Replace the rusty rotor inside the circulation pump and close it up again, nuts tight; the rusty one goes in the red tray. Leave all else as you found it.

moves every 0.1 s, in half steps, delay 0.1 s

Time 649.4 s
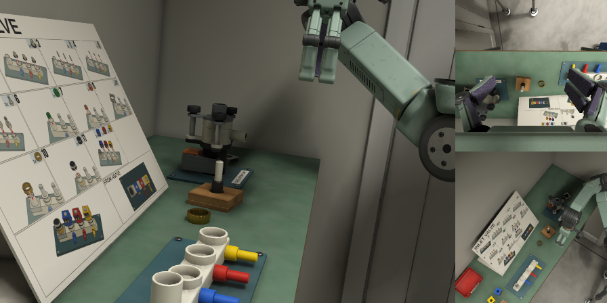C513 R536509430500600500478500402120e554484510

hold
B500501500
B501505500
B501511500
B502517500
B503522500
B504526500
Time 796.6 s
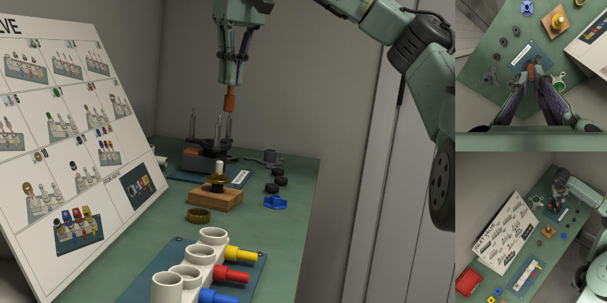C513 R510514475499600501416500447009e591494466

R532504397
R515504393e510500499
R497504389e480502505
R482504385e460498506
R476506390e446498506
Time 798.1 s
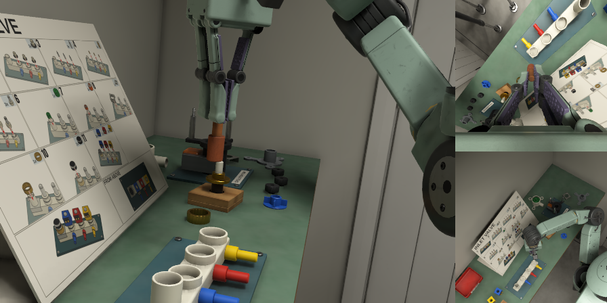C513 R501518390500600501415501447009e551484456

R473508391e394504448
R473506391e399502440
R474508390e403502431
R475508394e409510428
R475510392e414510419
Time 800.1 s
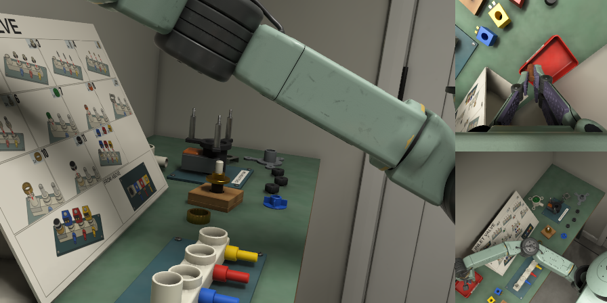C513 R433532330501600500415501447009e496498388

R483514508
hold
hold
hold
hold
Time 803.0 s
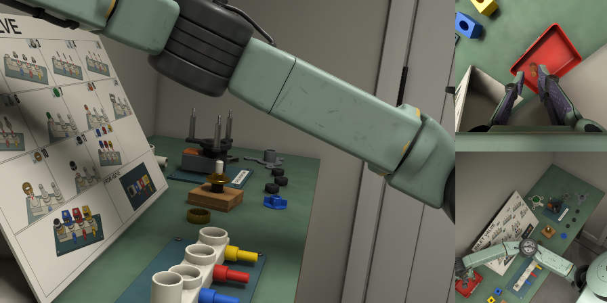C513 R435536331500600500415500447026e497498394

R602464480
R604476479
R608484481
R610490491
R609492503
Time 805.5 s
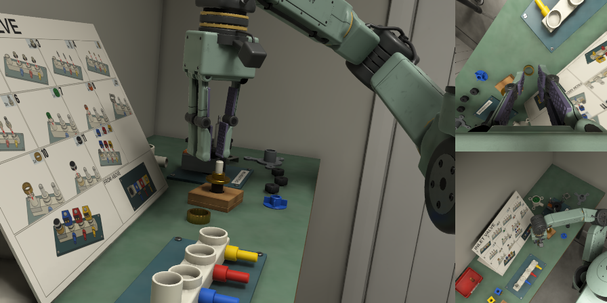C513 R502534423500600499415500447026e577500469

R514516597e564500499
R512516587e552498497
R509512563e532504499
R506510540e516510502
R503506518
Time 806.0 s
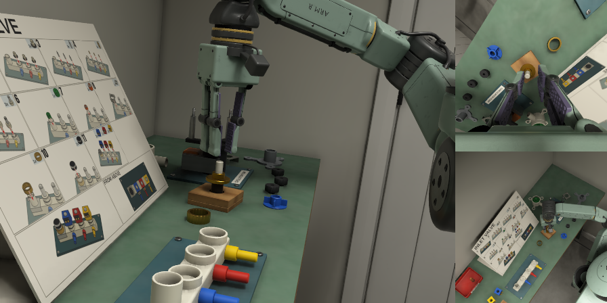C513 R505538445500600499415500447026e589502470

hold
hold
hold
hold
R498510500
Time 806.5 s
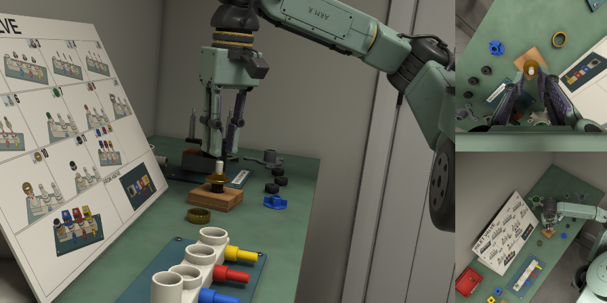C513 R505539447500600500415500447026e589502470

R498520498
R500524498
R500524498
R500520500
R500516500500500500482
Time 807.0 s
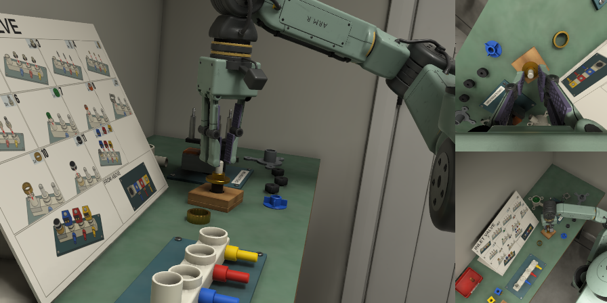C513 R505544446500600500415500447026e589505471

R500510500
R500506500
hold
hold
R500488500
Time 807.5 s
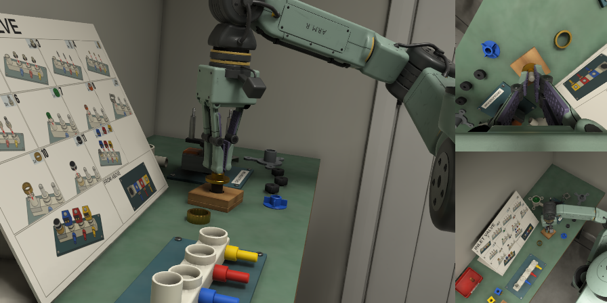C513 R505546446500600500415500447010e589506471

R500474500
R500458500500500500497
R500446500
R500436500
R500432502
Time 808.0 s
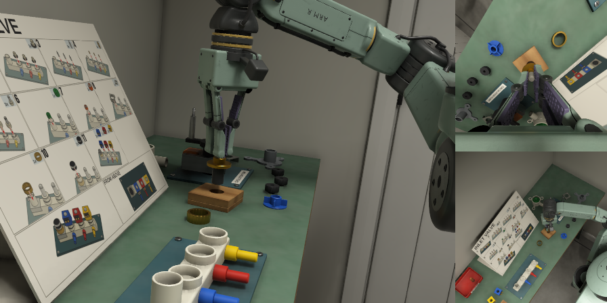C513 R505536446500600500416500447009e588501469

R501428508
R503430520e498466486
R508436545e502472488
R510448571e505488493
R503464592e496496499
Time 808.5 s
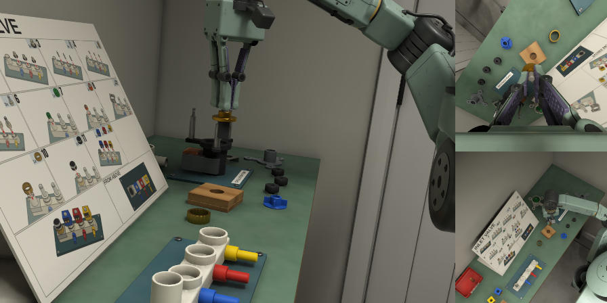C513 R506518453500600500415500447009e587494466

R492474604
R488484605
R488492605e478494499
R491500592e481492497
R491506576e482498499
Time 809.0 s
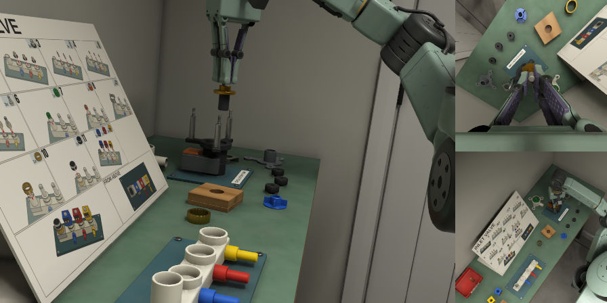C513 R504513480500600499415500447009e582493466

R493518548
R497534523
R499556506e518520510
R498568502e527510504
R500560500e524506501
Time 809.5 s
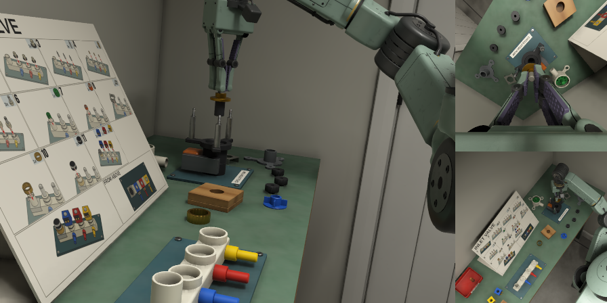C513 R503522489500600500415500447009e584496468

R500540500
R500520500
hold
hold
hold
hold
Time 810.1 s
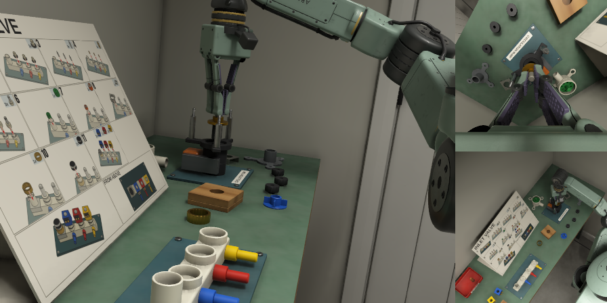C513 R503529489500600500415500447009e586498468

R500500498
R502502498
R502506498
R500510500
R500512500
R500512500
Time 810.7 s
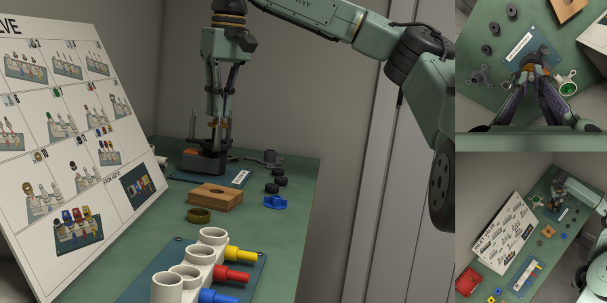C513 R503531488500600500415500447009e586499469

R500510500
R500510500
R500512500
R500512500
R500510500
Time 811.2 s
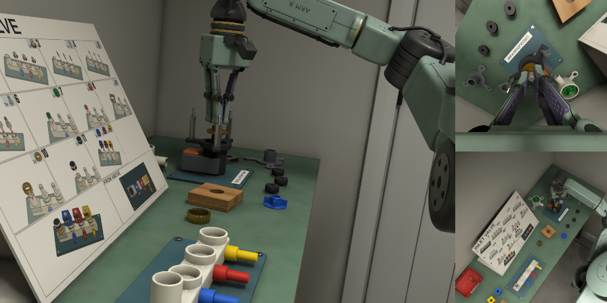C513 R503534488500600500415500447009e587500469

R502510500
R502512500
R500512500
R500512500
R500510500
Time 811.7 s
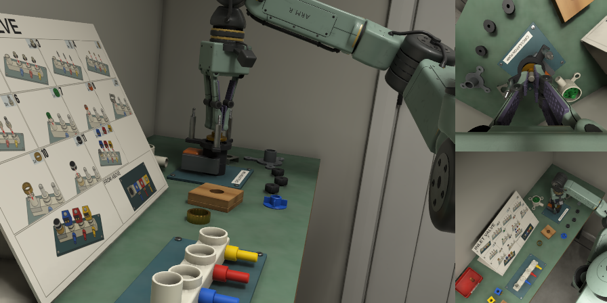C513 R503537488500600500415500447009e588502470

R500510500
R500510500
R500510500
R500508500
R500504500
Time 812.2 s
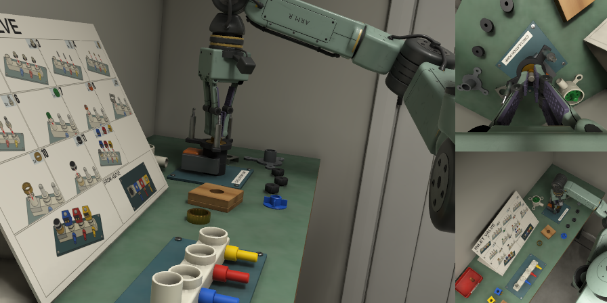C513 R503540488500600500415500447009e588503470

hold
hold
R500502500500500500516
hold
hold
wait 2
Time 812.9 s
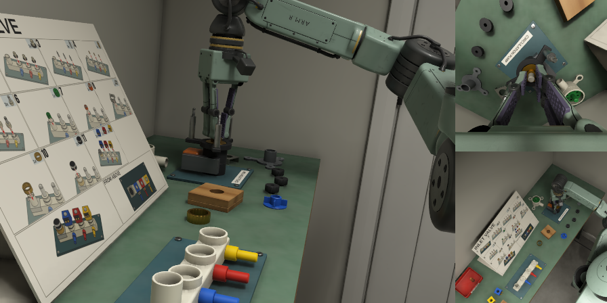C513 R503540488500600500415500447024e588503470

hold
hold
hold
R500474500
R502446498500500500513
R507422491
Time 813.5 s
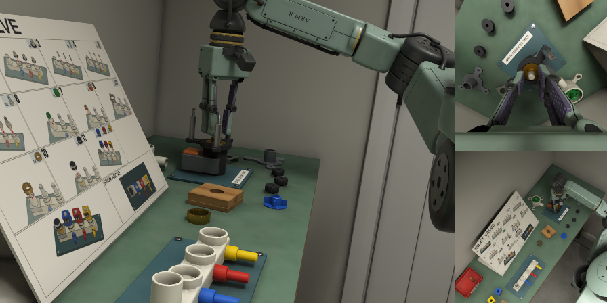C513 R503535488500600500415500447026e587501469

R513414480
R528430458
R542464440e539492492
R550506428
R552538424
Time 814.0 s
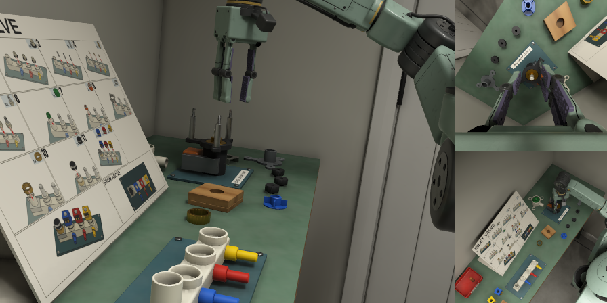C513 R511522476499600501415500447039e594496466

R550558424
R549566429
R545574433e563520487
R543578435e560514483
R540574442
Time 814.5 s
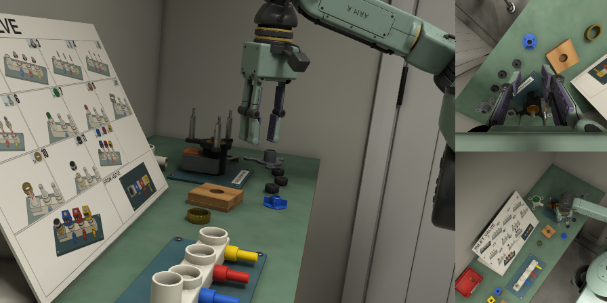C513 R524539458500600501415500447039e611501464

R533566451
R522550467
R513534480
R505516491
R502506498
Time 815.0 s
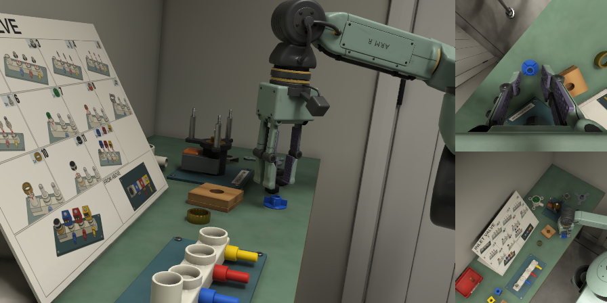C513 R529551450500600500415500447039e617507463

hold
hold
R500510500
R500520500
R500524500
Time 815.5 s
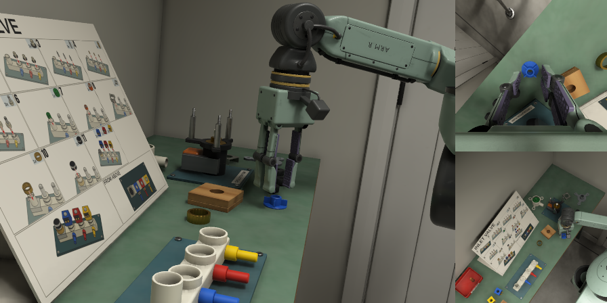C513 R529553450500600500415500447039e617508464

R500524500
R500520500
R500518500500502500481
R500512500
R500506500500500500500
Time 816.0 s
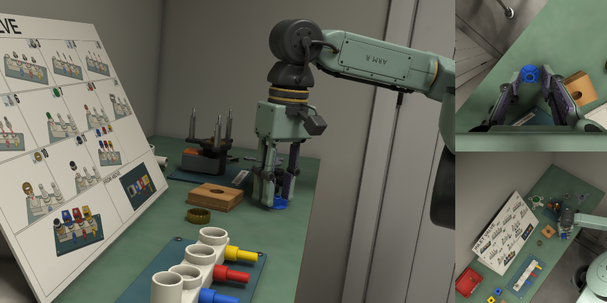C513 R529558450500600500415500447033e618511464

hold
hold
hold
hold
R495476507500498500494
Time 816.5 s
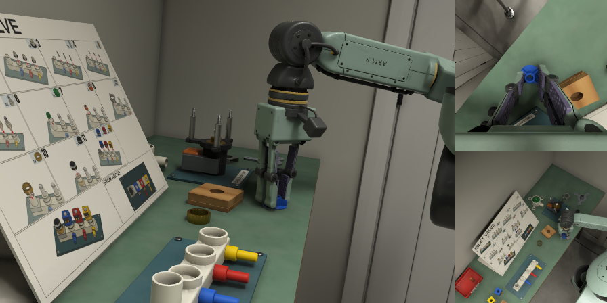C513 R529558450500600500415500447024e618511464

R490450516
R480428531500498500500
R470420543500496500500e464460503
R461418552500496500500e454458504
R458422558500496500500e450462505
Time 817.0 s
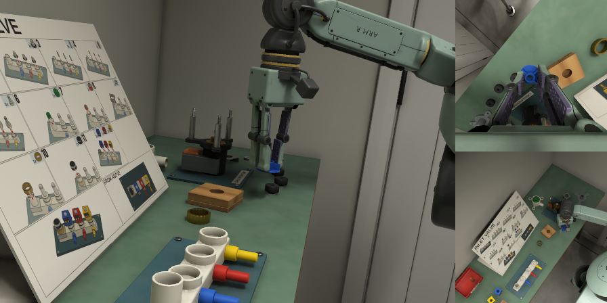C513 R523540459500600499417500445024e610502465

R456428563500496500500
R455434565502496500500
R451442569502496500500
R446450574502496500500
R448476574502496502500
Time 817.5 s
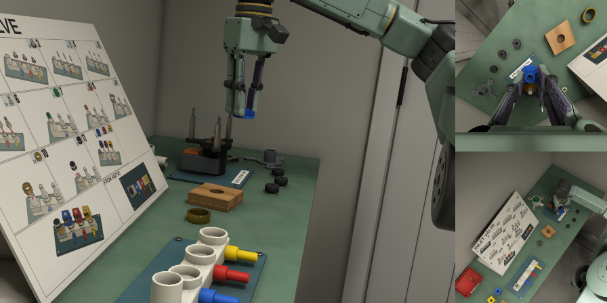C513 R510523477500600499419499442024e593495466

R451500571502496502500
R465534551502496502500
R478558531
R488558516502498500500
R497540505
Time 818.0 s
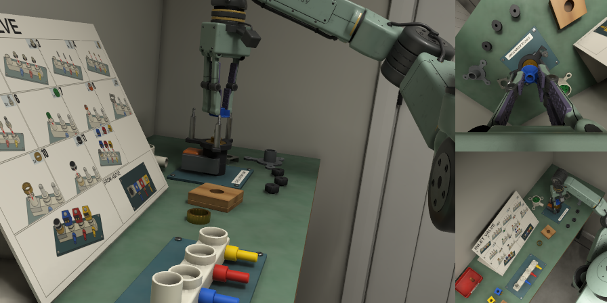C513 R502531488500600499421499439024e585500469

R500520500
hold
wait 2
R500502500
R502506500
R502510500
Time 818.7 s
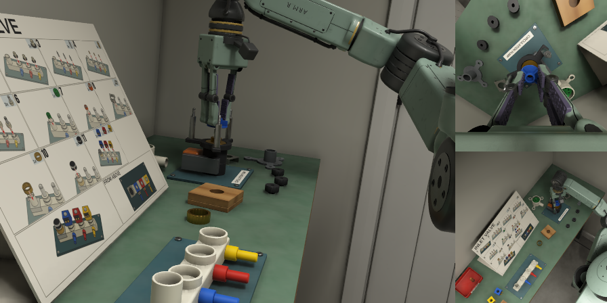C513 R502534488500600500421500439024e586501470

R500510500
R500510500
R500512500
R500512500
R500516500
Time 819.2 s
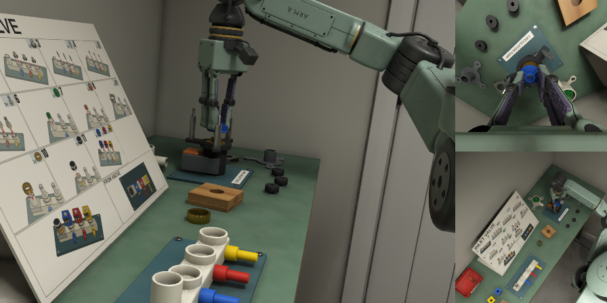C513 R502536488500600500421500439024e586502470

R500522500
R500526502
R500532502
R498532502
R498530502
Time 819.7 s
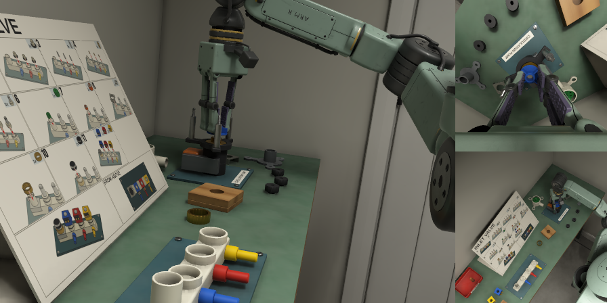C513 R502538488499600500421500439024e587503470

R500528500
R500524500
hold
hold
R500522502
R500526502
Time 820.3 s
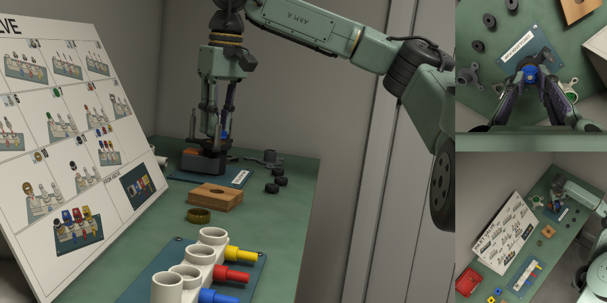C513 R502539488499600500421500439024e587504470

R498530502
hold
hold
R498514502
R498504502
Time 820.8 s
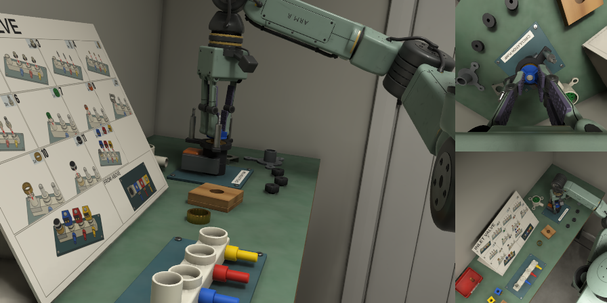C513 R502539488500600500421500439024e587504471

R500500500500500500500
R500500500500500500510
R500500500500500500509
hold
hold
